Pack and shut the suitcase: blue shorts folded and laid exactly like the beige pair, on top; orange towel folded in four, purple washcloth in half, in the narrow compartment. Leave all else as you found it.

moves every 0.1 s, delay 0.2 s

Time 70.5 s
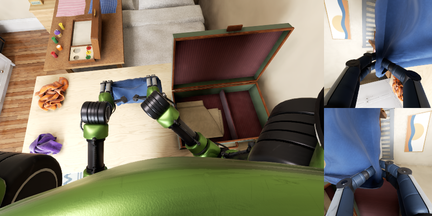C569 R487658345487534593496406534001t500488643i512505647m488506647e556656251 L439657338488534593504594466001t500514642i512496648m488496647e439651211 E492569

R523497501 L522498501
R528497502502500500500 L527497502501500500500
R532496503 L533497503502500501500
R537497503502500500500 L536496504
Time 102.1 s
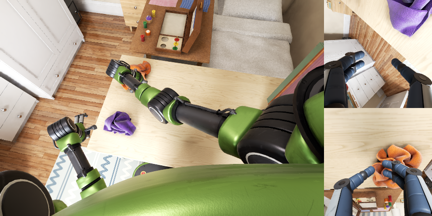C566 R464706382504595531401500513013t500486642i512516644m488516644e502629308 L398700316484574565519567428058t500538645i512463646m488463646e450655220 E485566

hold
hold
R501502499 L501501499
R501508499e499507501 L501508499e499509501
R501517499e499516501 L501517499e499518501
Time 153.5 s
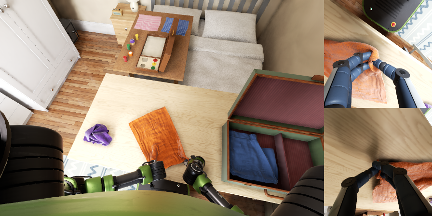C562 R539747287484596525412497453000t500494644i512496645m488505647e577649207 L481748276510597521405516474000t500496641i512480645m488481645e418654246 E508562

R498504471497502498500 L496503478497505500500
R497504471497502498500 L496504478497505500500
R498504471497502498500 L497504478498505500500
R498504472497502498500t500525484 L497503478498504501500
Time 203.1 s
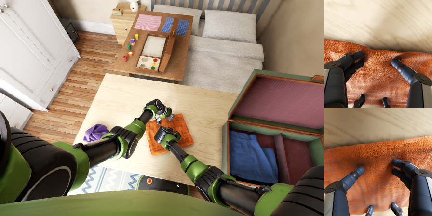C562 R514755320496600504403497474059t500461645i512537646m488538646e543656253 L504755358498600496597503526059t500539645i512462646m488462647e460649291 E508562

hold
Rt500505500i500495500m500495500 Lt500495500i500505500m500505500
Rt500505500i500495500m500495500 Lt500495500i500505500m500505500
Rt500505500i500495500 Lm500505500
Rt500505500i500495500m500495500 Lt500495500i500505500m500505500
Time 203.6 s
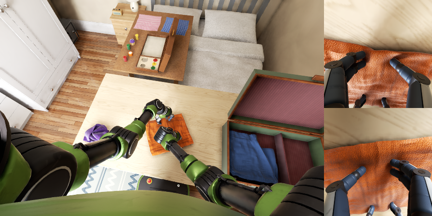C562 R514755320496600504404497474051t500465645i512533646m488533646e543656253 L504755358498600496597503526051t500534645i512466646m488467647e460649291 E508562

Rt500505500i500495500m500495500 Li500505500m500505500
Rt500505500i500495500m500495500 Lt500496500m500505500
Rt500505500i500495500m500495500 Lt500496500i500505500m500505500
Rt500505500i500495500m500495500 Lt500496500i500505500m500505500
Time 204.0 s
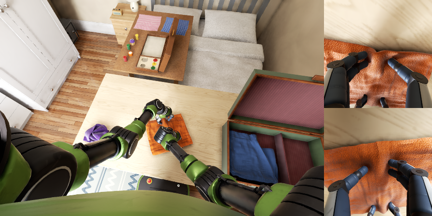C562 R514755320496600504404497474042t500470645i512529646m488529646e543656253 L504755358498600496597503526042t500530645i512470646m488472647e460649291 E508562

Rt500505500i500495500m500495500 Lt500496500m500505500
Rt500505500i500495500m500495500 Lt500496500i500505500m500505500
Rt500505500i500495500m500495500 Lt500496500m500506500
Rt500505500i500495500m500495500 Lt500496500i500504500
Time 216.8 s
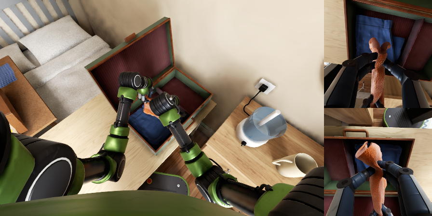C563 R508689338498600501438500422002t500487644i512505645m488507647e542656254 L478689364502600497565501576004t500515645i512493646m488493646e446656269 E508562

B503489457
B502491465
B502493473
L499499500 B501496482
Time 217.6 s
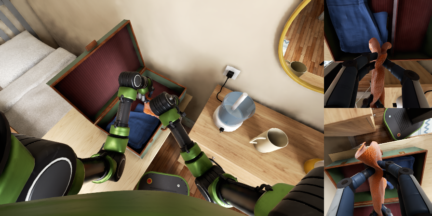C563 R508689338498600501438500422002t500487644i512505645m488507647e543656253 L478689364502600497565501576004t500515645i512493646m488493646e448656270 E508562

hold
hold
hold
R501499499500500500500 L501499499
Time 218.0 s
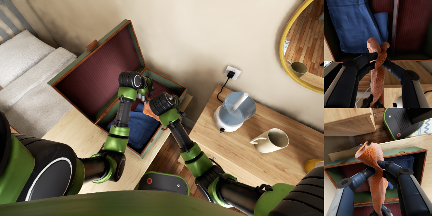C563 R509689338499600501438500422002t500487644i512505645m488507647e544656253 L479689364503600497565500576004t500515645i512493646m488493646e449656270 E508562

hold
hold
hold
hold
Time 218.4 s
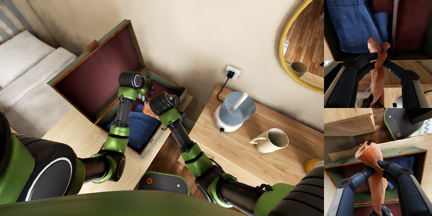C563 R508689338499600501438500421002t500487644i512505645m488507647e543656253 L479689364503600497565500576004t500515645i512493646m488493646e448656270 E508562

hold
hold
hold
hold
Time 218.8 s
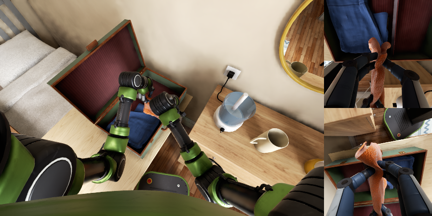C563 R508689338499600501438500421002t500487644i512505645m488507647e544656253 L479689364503600497565500576004t500515645i512493646m488493646e449656270 E508562

hold
hold
hold
hold
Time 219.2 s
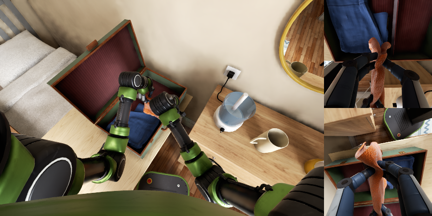C563 R508689338499600501438500421002t500487644i512505645m488507647e544656253 L479689364503600497565500576004t500515645i512493646m488493646e449656270 E508562

hold
hold
hold
hold
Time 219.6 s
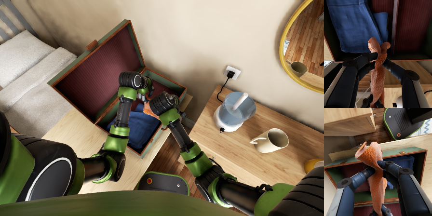C563 R508689338499600501438500421002t500487644i512505645m488507647e544656253 L479689364503600497565500576004t500515645i512493646m488493646e448656270 E508562

hold
hold
hold
hold
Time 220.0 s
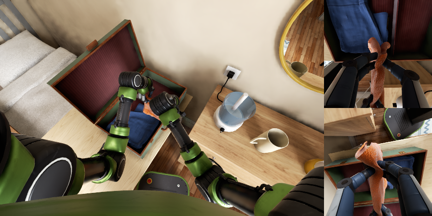C563 R508689338499600501438500421002t500487644i512505645m488507647e544656253 L479689364503600497565500576004t500515645i512493646m488493646e448656270 E508562

hold
hold
hold
hold
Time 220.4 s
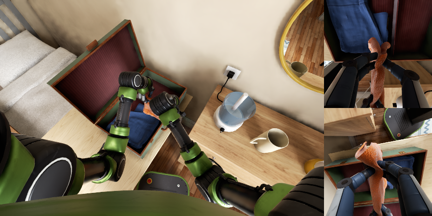C563 R508689338499600501438500421002t500487644i512505645m488507647e544656253 L479689364503600497565500576004t500515645i512493646m488493646e448656270 E508562

hold
hold
hold
R499499500 L498499500
R497499502 L496499502
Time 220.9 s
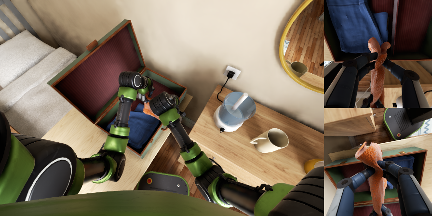C563 R508689338499600501438500421002t500487644i512505645m488507647e544656253 L479689364503600497565500576004t500515645i512493646m488493646e448656270 E508562

R495499505501499500500 L494499505500499500500
R493499508 L492498507
R491499511501498499500 L489499510501498500500
R489499514 L486499512
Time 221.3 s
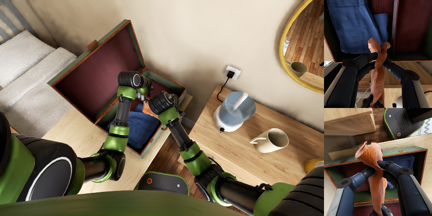C562 R507689339499600502439500421002t500487644i512505645m488507647e543655254 L477688365503600497565500576004t500515645i512493646m488493646e448656271 E508562

R486500516502498499500 L484500514501498500500
R484501518502498499500 L482501516501498500500
R483503519502497499500 L481503517501497500500
R483504520502497499500 L481504517
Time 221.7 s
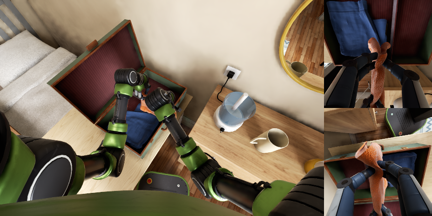C563 R503689344500600503440502420002t500487644i512505645m488507647e540654258 L473689369503600498563500578004t500515645i512493646m488493646e448656274 E508562

R484506520502498499500 L481506516501498500500
R484507519502498499500 L482507516501498500500
R484508519502498498500 L482508516502497500500
R484509519503497499500 L482509516
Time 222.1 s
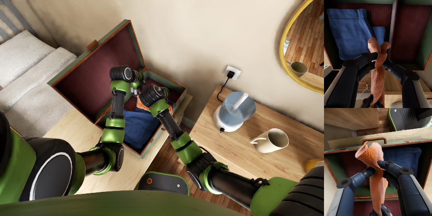C563 R498690352501600504443504418002t500487644i512505645m488507646e536652264 L466690375503600499561499579004t500515645i512493646m488493646e447655278 E508562

R484511518503497499500 L482510516501498500500
R485512518502497499500 L483511516501498500500
R485513518502498499500 L484513515501498501500
R486513517502498499500 L484513514502498501500
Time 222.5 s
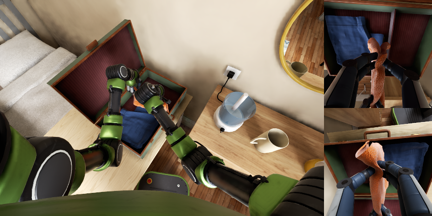C563 R492694358502600507446507416002t500487644i512505645m488507646e532649269 L460694381504600500558498581004t500515645i512493646m488493646e446654281 E508562

R487512515502498499500 L486513513501498500500
R489511513502498499500 L487512511501498500500
R491510511 L490509509501498500500
R493509509501498500500 L492508507
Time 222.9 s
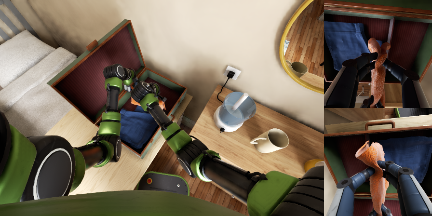C563 R487699364504600508448509415002t500487644i512505645m488507646e527646274 L455699386503600501556497583004t500515645i512493646m488493646e445652284 E508562

R495507506 L494506505
R497504504501499500500 L496505503
R498502502 L498502502
hold
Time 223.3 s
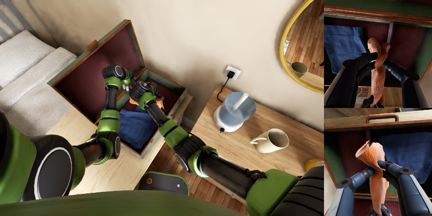C563 R485702368504600509450510414002t500487644i512505645m488506646e525643277 L452702389503600501555497583004t500515645i512493646m488493646e444652287 E508562

hold
hold
hold
hold
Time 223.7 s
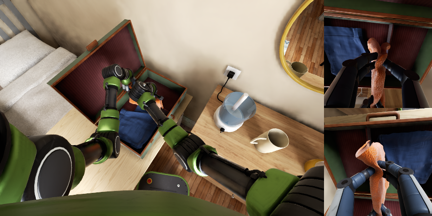C563 R484702369504599509450510414002t500487644i512505645m488506646e524643278 L452702390503600502555497583004t500515645i512493646m488493646e444651288 E508562

hold
L501498498
hold
hold
L501499499
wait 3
L501498499
hold
Re500504501 Le500504502
hold
Re500510500 Le500509502
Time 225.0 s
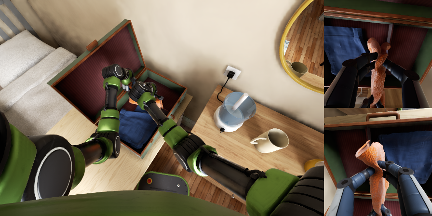C563 R484702368504599509450510414002t500487644i512505645m488506646e524643278 L452702390503600502555497583004t500515645i512493646m488493646e444651288 E508562

R501498499e500511501 Le500510502
Re500514501 Le500513503
Re500515501 Le500514503
Re500516501 Le500515503
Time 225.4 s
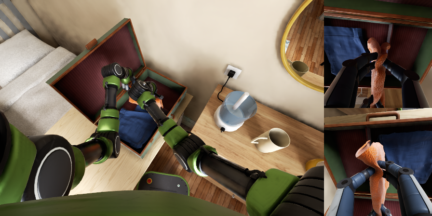C563 R484700368504599509450510414002t500487644i512505645m488506646e524643278 L452700390503600502555497583004t500515645i512493646m488493646e444651288 E508562

Re500517501 Le500516504
Re499519502 Le500518504
R501498498e499520502 L501498499e500519505
Re499522502 Le500521506
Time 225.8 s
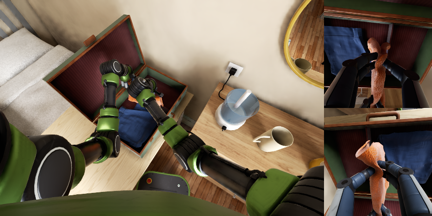C563 R484694369504599510450510414002t500487644i512505645m488506646e524643278 L452694390503600502555497583004t500515645i512493646m488493646e444651288 E508562

Re498522503 Le500522507
R501498499e498523504 Le500523507
Re497523504 Le500523508
Re497523505 Le500523509
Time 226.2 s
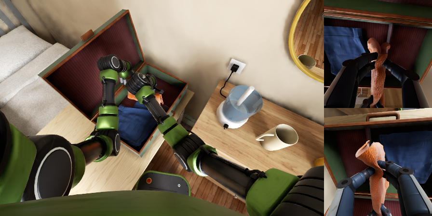C563 R484686368504599510450510414002t500487644i512505645m488506646e524642278 L452686390503600502555497583004t500515645i512493646m488493646e444650290 E508562

Re497523505 Le500523509
Re496523505 Le500523510
Re496522506 Le499523510
Re496522506 Le499522511
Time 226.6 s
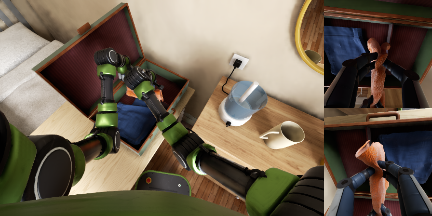C563 R484677368504599510450510414002t500487644i512505645m488506646e523641279 L452677390503600502555497583004t500515645i512493646m488493646e444649292 E508562

Re496521506 Le499521511
Re495520507 Le499521511
R501499499e495520507 Le499520512
Re495520507 Le499520512
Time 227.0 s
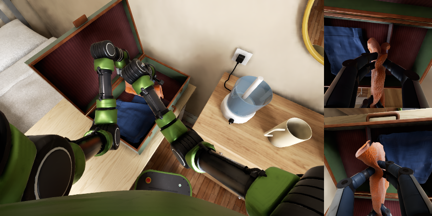C563 R484668368504599510450510414002t500487644i512505645m488506646e522640281 L452668390503600502555497583004t500515645i512493646m488493646e444648295 E508562

Re495520507 Le499520512
Re495519508 Le499520513
Re494519508 Le499519513
Re494519508 L501499498e499519513
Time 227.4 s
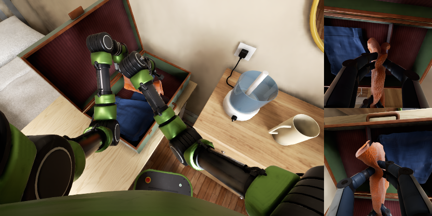C563 R484659369504599510450510414002t500487644i512505645m488506646e520638283 L452659390503600502555497583004t500515645i512493646m488493646e443646299 E508562

Re494518508 Le499518514
Re494518508 Le499518514
R501500498e494518508 Le499517514
Re494517509 Le499517515
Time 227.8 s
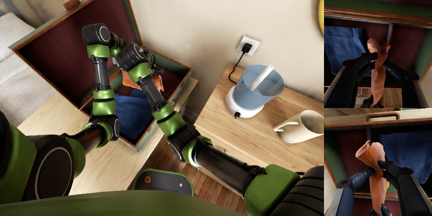C563 R484650369504599510450510414002t500487644i512505645m488506646e518636286 L452650390503600502555497583004t500515645i512493646m488493646e443644303 E508562

Re494515508 Le499515513
Re495512507 L501499499e499512511
R501499499e496509506 Le500509509
Re497508505 Le500508508
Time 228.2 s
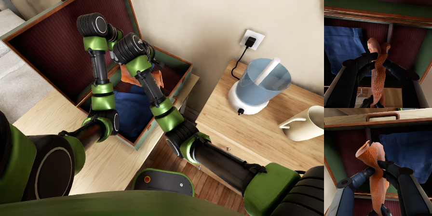C563 R484641368504599509450510414002t500487644i512505645m488506646e517633288 L452641390503600502555497583004t500515645i512493646m488493646e443641307 E508562

Re497507504 Le500507507
hold
Re498504503 Le500504504
R501500499
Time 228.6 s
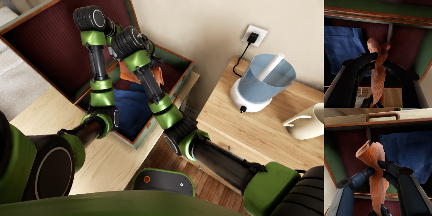C563 R484636368504599509450510414002t500487644i512505645m488506646e515631290 L452636390503600502555497583004t500515645i512493646m488493646e443639310 E508562

hold
hold
hold
hold
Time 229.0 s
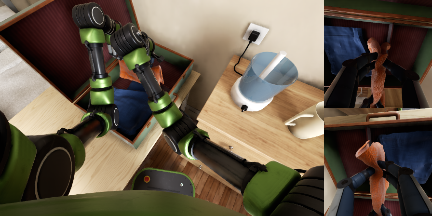C563 R484635368504599510450510414002t500487644i512505645m488506646e515630290 L452634390503600502555497583004t500515645i512493646m488493646e443638311 E508562

R501502499 L500502499
R501504499 L500505499
R501508499 L500508499
R502510499 L501511500
R502514501 L502514501
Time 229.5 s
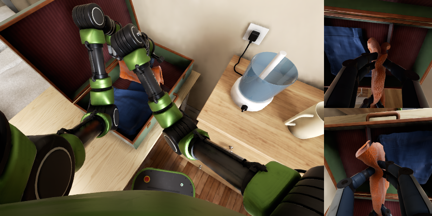C563 R484636369504599509450510414002t500487644i512505645m488506646e515630290 L452635390503600502555497583004t500515645i512493646m488493646e443638311 E508562

R503516502 L502517502
R504518503 L503518503501499500500
R505519504 L504518505
R506518506 L505517506
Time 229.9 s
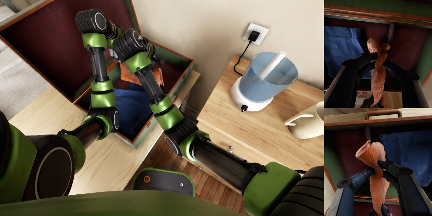C563 R485640369504599509450510414002t500487644i512505645m488506646e516632289 L452640391503600502555497583004t500515645i512493646m488493646e443640309 E508562

R507516508 L506517507500500500500
R508514510 L507515510
R509512512500501501500 L508513512
R510510513 L509510513
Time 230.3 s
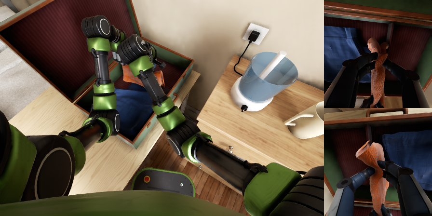C563 R486647372504599509450510414002t500487644i512505645m488506646e518633289 L453647393503600502555497584004t500515645i512493646m488493646e444641307 E508562

R511509514499501501500 L510509513
R511509514 L510509513
R511509513 L510509514
R510510513 L510510514500500501500
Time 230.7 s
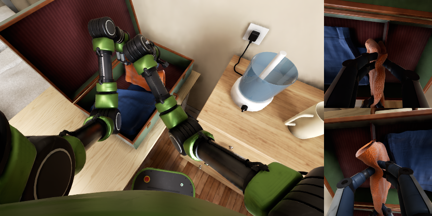C563 R489650377503600508449509415002t500487644i512505645m488506646e520633290 L456651398503600502555497584004t500515645i512493646m488493646e445640308 E508562

R510510513500500501500 L510510513
R510511513 L510511513
R510511512499501501500 L510511513
R510512512 L509511513
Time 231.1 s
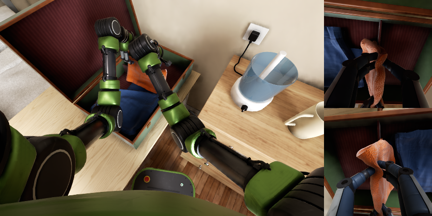C563 R492654381503600508449508415002t500487644i512505645m488506646e522632292 L460654403503600501555498584004t500515645i512493646m488493646e446639310 E508562

R510512512 L509511512
R510512512 L509511512500500500500
R510511512 L509512512
R510511512500500501500 L509511512
